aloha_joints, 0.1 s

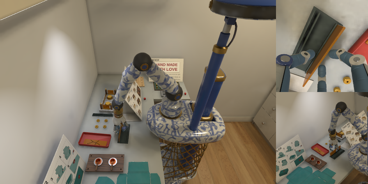R joints -20 35 -10 125 16 21 0, 418 71 49, -1 0 -100, 100 -6 -1, 33, tips 0 -25 147, 21 12 147, -21 12 147. Torso joints 577. Base. Camera 308 827 993, -1 -78 -62, -100 1 1
[-0.345, 0.619, -0.171, 2.185, 0.281, 0.364, 0.004, 0.23, 0.000, -0.025, 0.147, 0.021, 0.012, 0.147, -0.021, 0.012, 0.147, 0.577, 0.000, 0.000, 0.000]

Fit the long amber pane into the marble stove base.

[-0.345, 0.618, -0.170, 2.185, 0.281, 0.364, 0.004, 0.18, 0.000, -0.020, 0.147, 0.016, 0.010, 0.147, -0.017, 0.010, 0.147, 0.577, 0.000, 0.000, 0.000]
